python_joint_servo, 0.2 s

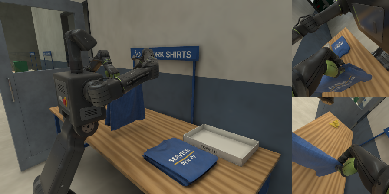R joints 103 1 -79 56 115 -74 -32, 508 130 395, 0 0 -100, 1 100 0, 3, tips 15 29 124, 21 48 125, 4 47 125, -12 47 122, -28 49 109. L joints 88 52 -49 131 119 -83 -2, 275 112 394, 1 -1 -100, -3 100 -1, 3, tips 14 -33 125, 22 -51 126, 2 -51 125, -13 -48 122, -27 -49 109. Torso joints 473. Base. Camera -290 -935 619, 61 75 -26, 77 -64 -3
right.servo_j([1.803, 0.025, -1.387, 0.986, 2.007, -1.291, -0.567])
right.gripper.move(0.003)
right.move_thumb(0.015, 0.029, 0.124)
right.move_index(0.021, 0.048, 0.125)
right.move_middle(0.004, 0.047, 0.125)
right.move_ring(-0.012, 0.047, 0.122)
right.move_little(-0.028, 0.049, 0.109)
left.servo_j([1.542, 0.902, -0.855, 2.284, 2.070, -1.441, -0.035])
left.gripper.move(0.003)
left.move_thumb(0.014, -0.033, 0.125)
left.move_index(0.022, -0.051, 0.126)
left.move_middle(0.002, -0.051, 0.125)
left.move_ring(-0.013, -0.048, 0.122)
left.move_little(-0.027, -0.049, 0.109)
torso.move(0.473)
base.move(0.000, 0.000, 0.000)

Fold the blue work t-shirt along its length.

right.servo_j([1.803, 0.022, -1.387, 0.981, 2.007, -1.293, -0.569])
right.gripper.move(0.000)
right.move_thumb(0.019, 0.065, 0.108)
right.move_index(0.019, 0.027, 0.115)
right.move_middle(0.005, 0.037, 0.119)
right.move_little(-0.027, 0.049, 0.109)
left.servo_j([1.541, 0.905, -0.854, 2.282, 2.071, -1.441, -0.038])
left.gripper.move(0.000)
left.move_thumb(0.020, -0.075, 0.104)
left.move_index(0.018, -0.027, 0.114)
left.move_middle(0.005, -0.040, 0.120)
left.move_ring(-0.012, -0.047, 0.121)
left.move_little(-0.028, -0.049, 0.109)
base.move(0.000, -0.001, 0.000)
